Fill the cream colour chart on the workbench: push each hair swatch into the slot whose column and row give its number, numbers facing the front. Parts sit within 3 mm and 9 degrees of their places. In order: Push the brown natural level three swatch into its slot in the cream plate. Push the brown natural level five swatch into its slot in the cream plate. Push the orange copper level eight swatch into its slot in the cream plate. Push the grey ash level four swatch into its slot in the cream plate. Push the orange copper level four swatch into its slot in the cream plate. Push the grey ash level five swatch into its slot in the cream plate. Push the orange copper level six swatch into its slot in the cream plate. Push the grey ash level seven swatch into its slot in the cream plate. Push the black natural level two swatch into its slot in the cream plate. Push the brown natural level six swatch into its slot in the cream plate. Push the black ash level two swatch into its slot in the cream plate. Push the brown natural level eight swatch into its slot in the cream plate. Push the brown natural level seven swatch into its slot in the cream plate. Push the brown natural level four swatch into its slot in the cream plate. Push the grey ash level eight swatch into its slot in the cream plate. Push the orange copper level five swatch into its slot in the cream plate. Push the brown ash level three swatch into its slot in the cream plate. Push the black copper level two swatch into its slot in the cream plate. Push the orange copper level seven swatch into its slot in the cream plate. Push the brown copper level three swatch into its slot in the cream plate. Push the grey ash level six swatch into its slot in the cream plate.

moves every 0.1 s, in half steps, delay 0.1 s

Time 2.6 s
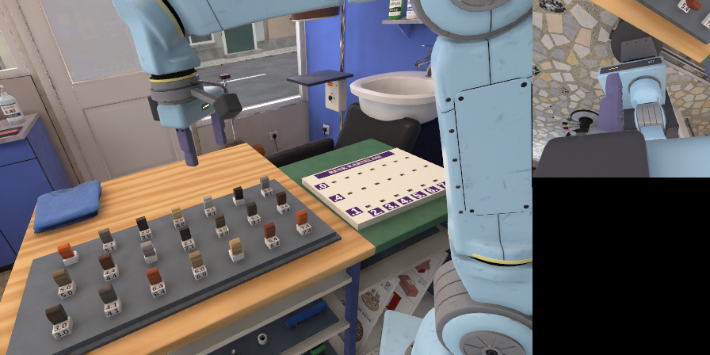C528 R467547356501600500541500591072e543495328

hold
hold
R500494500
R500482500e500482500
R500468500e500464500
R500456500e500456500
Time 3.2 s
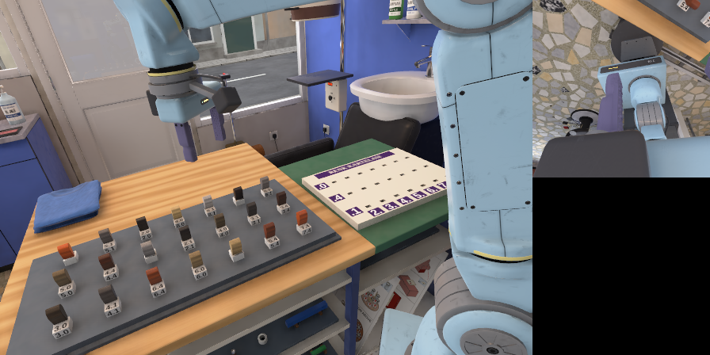C528 R467543356500600500541500591072e543492328

R500448500e500458500
R500452500e500458500
R500456500e500458500
R500460500e500460500
R500462500e500460500
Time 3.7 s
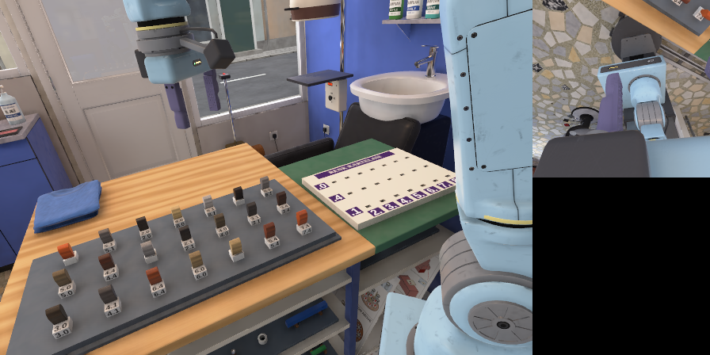C528 R467530356500600500541500591072e543480328

R500462500e500460500
R500460500e500460500
R500458500e500460500
R500462500e500460500
R500472500e500460500
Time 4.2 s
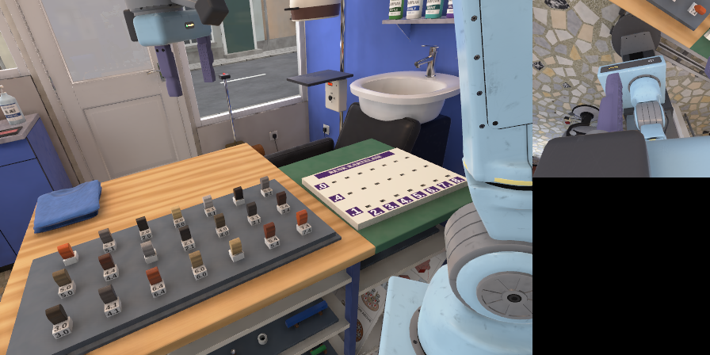C528 R467519356500600500541500591072e543469328

R500484500e500472500
hold
R500500500
hold
hold
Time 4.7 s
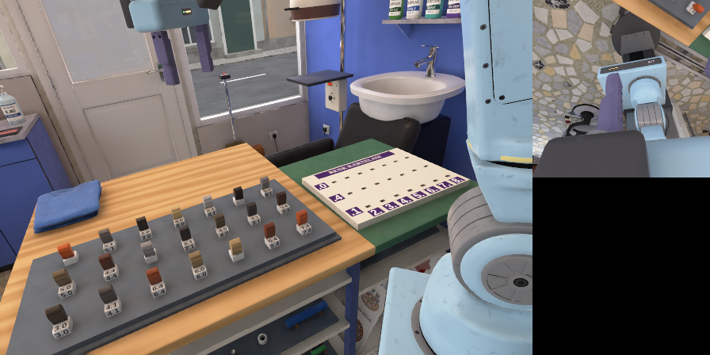C528 R467517356501600500541500591072e543466328

R478512495500502500462
R454528490500504500500
R425548484500510500500
R407564480500520500500
R399578478500526500500
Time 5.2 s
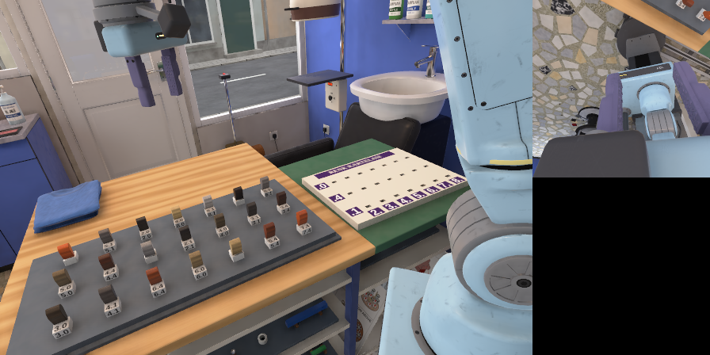C528 R452527353501600500549500587035e530469332

R401584478499528502500
R406588479499528502500
R409592481502530501500
R412596481502530501500
R413600482499530502500
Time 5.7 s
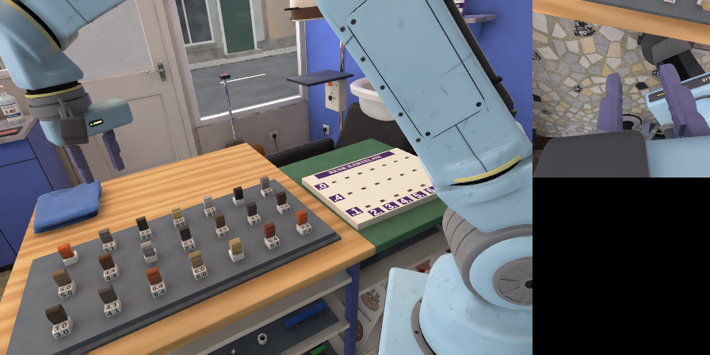C528 R426551347501600500571499571034e504483333

R416602485499530502500
R418604483500530503500
R423602483502528501500
R425604484500528500500
R426608485499522502500
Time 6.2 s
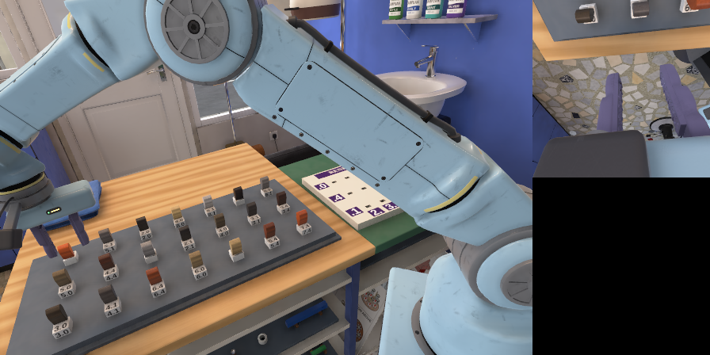C528 R404580342501600500587499549034e481505331

R432604488500514503500
R448580490
R464556493
R483526499
R494508501500500500500
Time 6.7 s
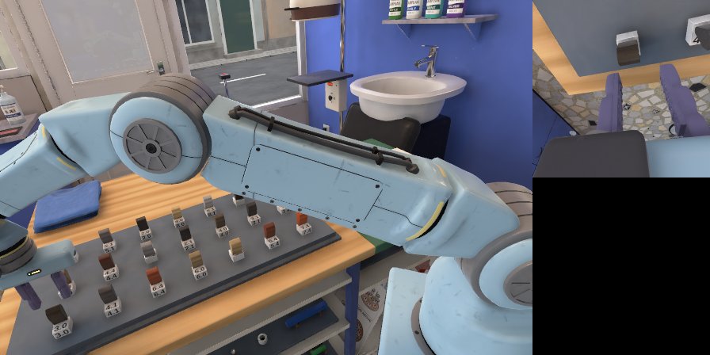C528 R392599340500600500590500544034e470524330

hold
hold
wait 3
R500498503
hold
hold
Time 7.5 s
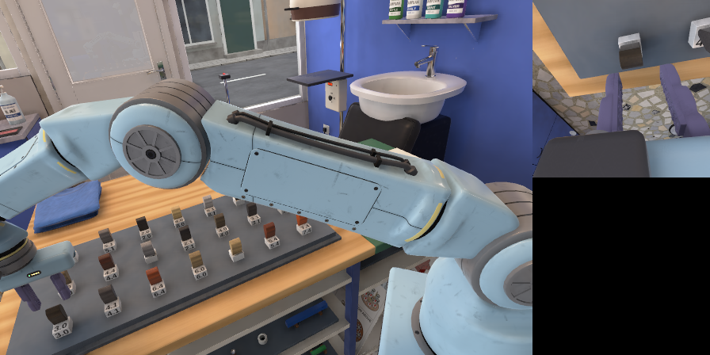C528 R392599340500600500590500544034e470525330

hold
R497500495
R496504492
R498528493
R500552497
R498564499
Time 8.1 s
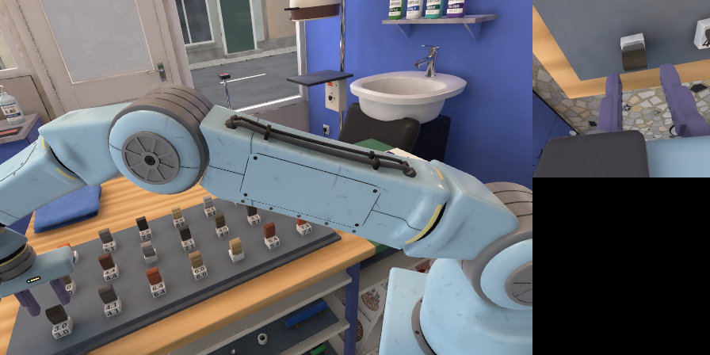C528 R392605339500600500590500544034e468528330

R500558500
R502544501
R502526501500500500466
R503510500
R504504501
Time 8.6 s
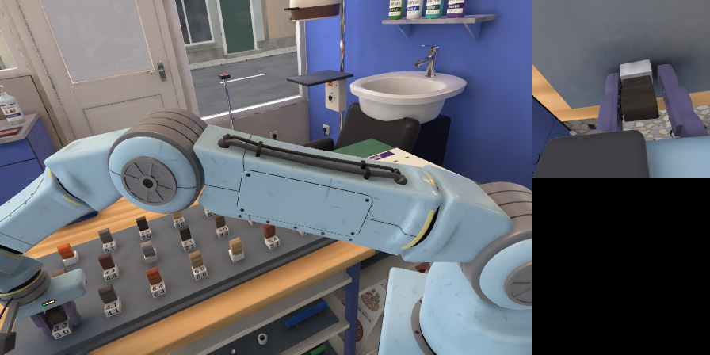C528 R392615339500600500590500544026e467532330

hold
hold
hold
R500486500
R500468500
R500440500
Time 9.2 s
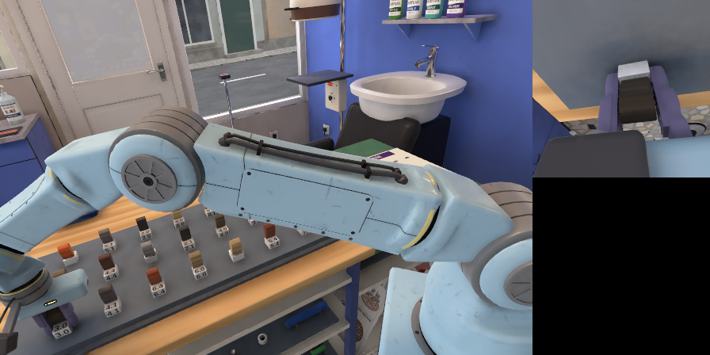C528 R392613339500600500590500544025e468530330

R505422504
R530422523
R561434546
R584450565
R593470570
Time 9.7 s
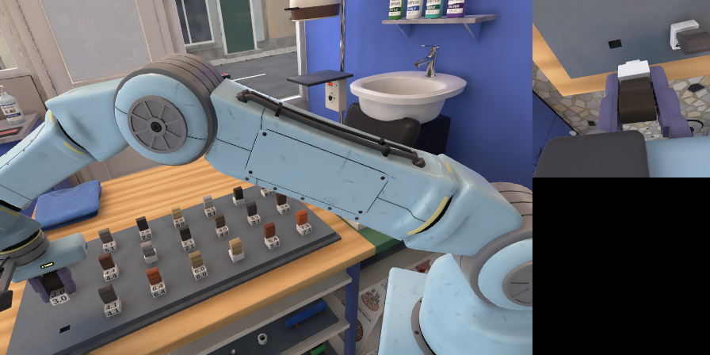C528 R401594346500600500590500544025e478510334

R597484571
R602488575
R600490573
R599492575
R597494574500502500500e559458542
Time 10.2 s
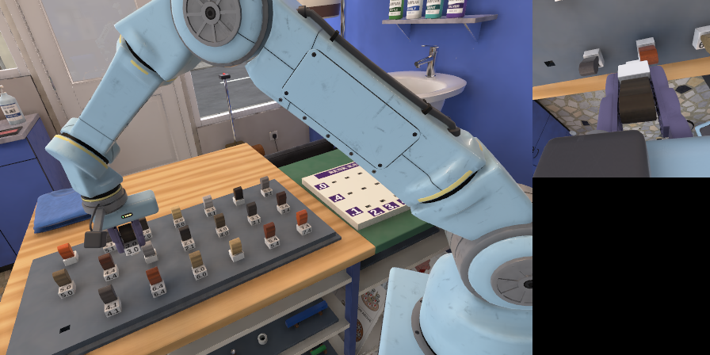C528 R428590366500600500590500544025e494493344

R601496576
R597496574
R599498572501502498500
R602498575
R599500575
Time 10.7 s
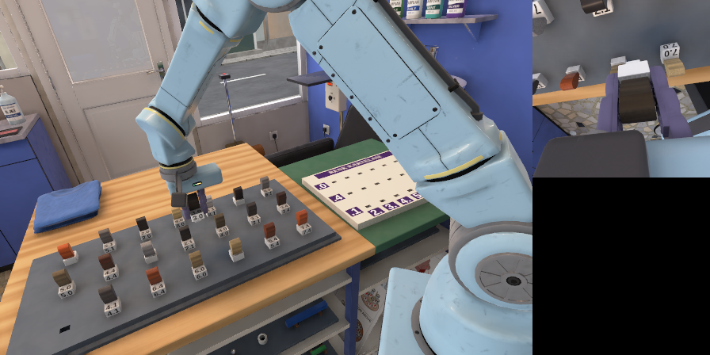C528 R456589386500600500591500542025e510485354

R599502575
R597502574
R599502575
R601502576500502500500
R602504575
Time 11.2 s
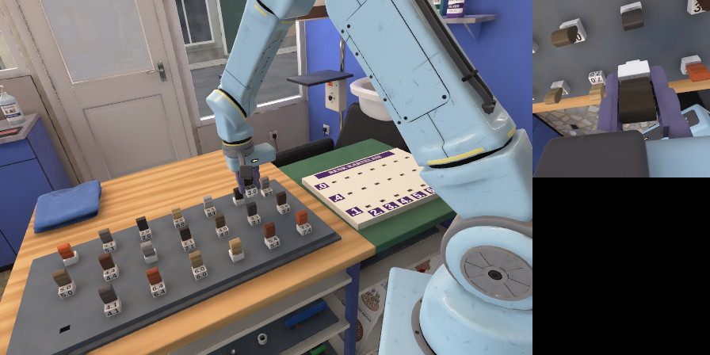C528 R483590407500600500591500542025e524482364

R597504574
R599504575501502498500
R599506575
R600506573
R600508573
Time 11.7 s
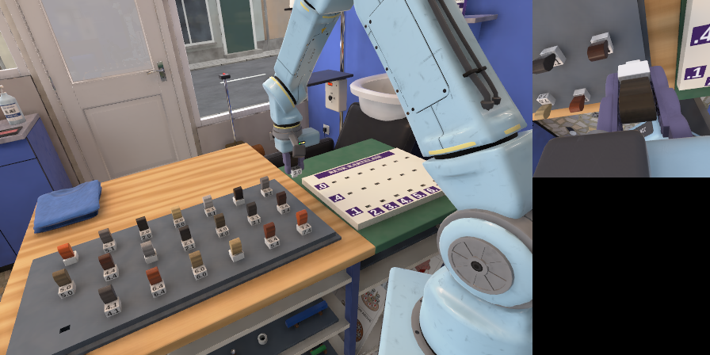C528 R510591427500600500591500541025e536483375

R599508575
R601510576500502500500
R597510574
R591512566
R573510553
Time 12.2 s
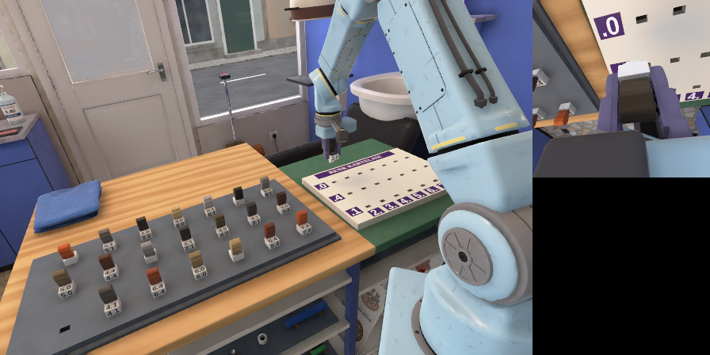C528 R537594448499600500592501540025e549490388

R552508538
R524504518501500498500
R506502505
hold
hold
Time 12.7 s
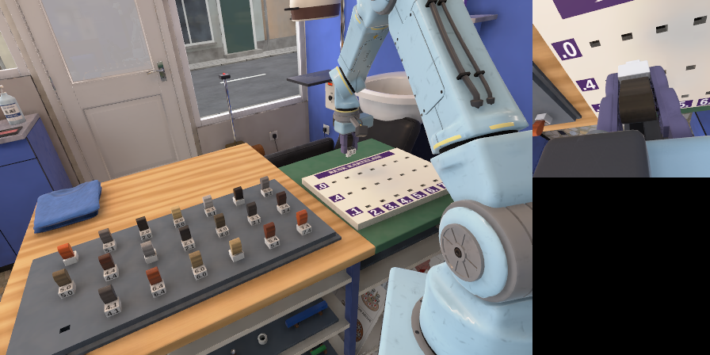C528 R546595454500600500592500540025e552492391

R498500496
R496504492498500499500
R497520495e505508509
R498538499e506518518
R500546500e500522521
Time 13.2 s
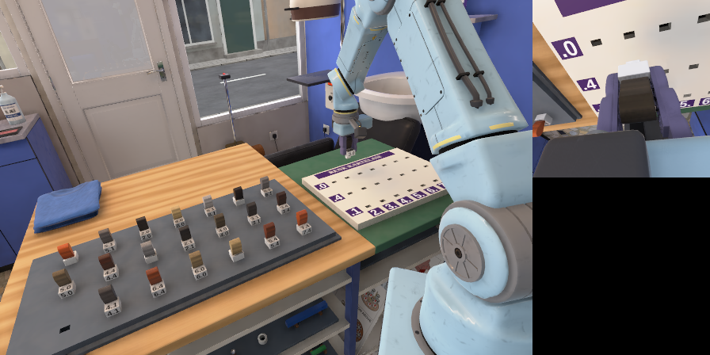C528 R546598453501600499592500540025e553494393

R498546499e498522522
R500546500e498524522
R502546501e498524522
R500536500e499520517
R500530500e497516513
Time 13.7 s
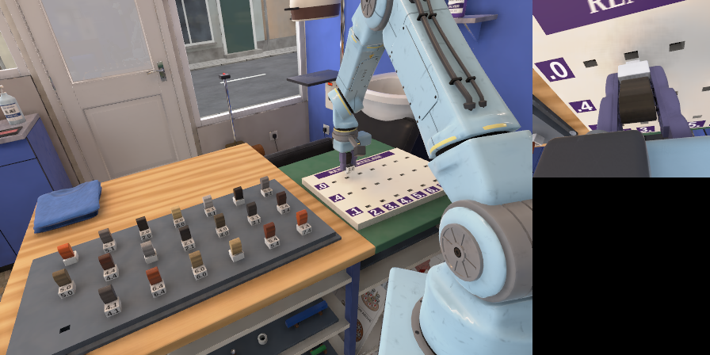C528 R546611453501600499592500540025e552500399

R500524500
R500522500
R500516500
hold
hold
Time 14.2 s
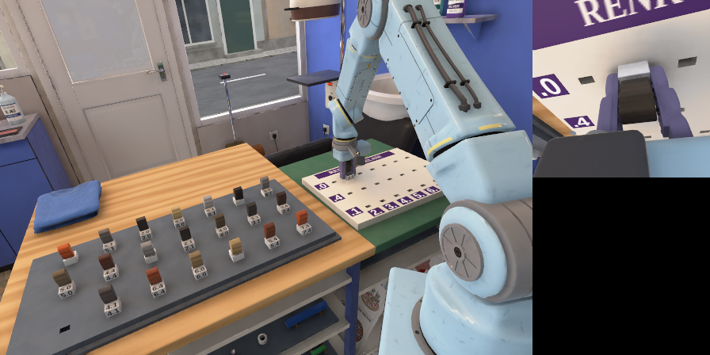C528 R546615453501600499592500540025e552503400

R498502499500500500510
R496498499500500500509
hold
hold
R500498500
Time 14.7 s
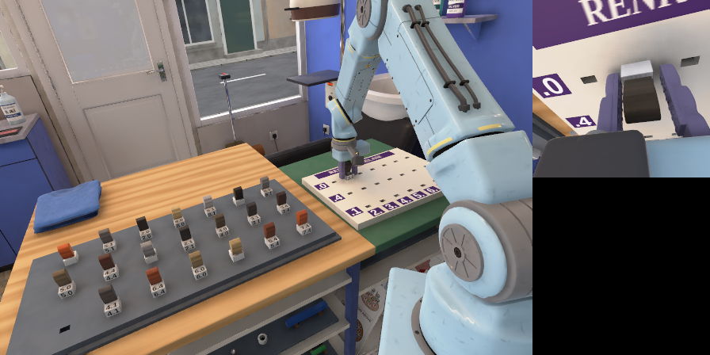C528 R545615453501600499592500540034e551502400

hold
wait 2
R500478500
R500454500
R498438499
R494436495
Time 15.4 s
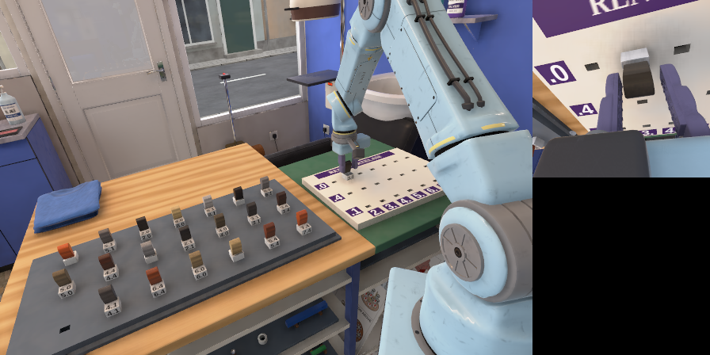C528 R545606453501600499592500540034e552497396

R461442478
R425454456
R398470441502498501500
R394480437
R388486435503500503500
